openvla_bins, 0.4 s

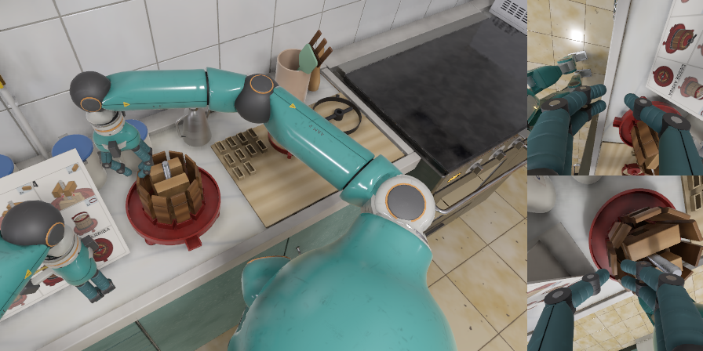R -295 -13 868, 4 58 81, 99 -15 6, 14, tips 0 -16 145, 12 15 147, -12 15 147. L -311 190 707, -2 52 86, -64 -67 39, 22, tips 0 20 145, 12 -19 147, -12 -19 146. Base. Camera 924, 6 -58 -81

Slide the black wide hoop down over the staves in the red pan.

154 101 109 128 127 131 121 128 113 128 128 144 128 128 144 128 128 128 128 128 128 128 45 128 128 128 128 128 128 128 128 128 128 128 128
